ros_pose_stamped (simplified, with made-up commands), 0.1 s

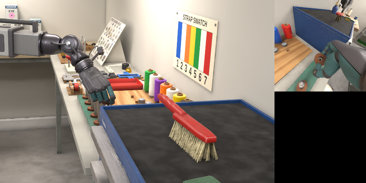R 666 -305 155, 34 9 -93, 26 -96 0, 16, tips 17 23 104, 17 75 105, 7 33 76, -8 30 69, -17 31 61. Base. Camera 404 -1589 589, 26 92 -28, 96 -26 4
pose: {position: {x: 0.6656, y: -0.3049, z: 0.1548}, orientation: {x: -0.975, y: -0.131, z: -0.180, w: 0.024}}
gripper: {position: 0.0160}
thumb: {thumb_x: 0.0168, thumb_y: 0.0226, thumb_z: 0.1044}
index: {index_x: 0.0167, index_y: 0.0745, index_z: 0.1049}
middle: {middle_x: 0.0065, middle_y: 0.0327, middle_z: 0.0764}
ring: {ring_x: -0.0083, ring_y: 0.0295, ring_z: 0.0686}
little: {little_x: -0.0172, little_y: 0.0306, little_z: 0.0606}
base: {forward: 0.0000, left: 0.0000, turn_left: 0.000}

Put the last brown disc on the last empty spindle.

pose: {position: {x: 0.6655, y: -0.3045, z: 0.1394}, orientation: {x: -0.974, y: -0.131, z: -0.182, w: 0.025}}
gripper: {position: 0.0007}
thumb: {thumb_x: 0.0169, thumb_y: 0.0257, thumb_z: 0.1034}
index: {index_x: 0.0169, index_y: 0.0711, index_z: 0.1038}
middle: {middle_x: 0.0065, middle_y: 0.0327, middle_z: 0.0768}
ring: {ring_x: -0.0087, ring_y: 0.0295, ring_z: 0.0676}
little: {little_x: -0.0167, little_y: 0.0307, little_z: 0.0617}
base: {forward: 0.0001, left: 0.0000, turn_left: 0.000}
